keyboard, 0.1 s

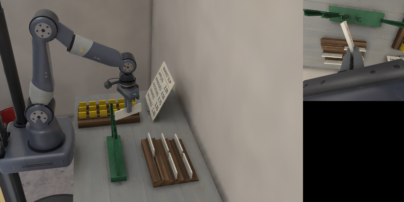R -85 841 1196, 1 100 -1, -56 1 83, 5. Base. Camera 1135, 1 55 83, 100 -2 0

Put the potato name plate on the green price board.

> a12 w9 q10 x5
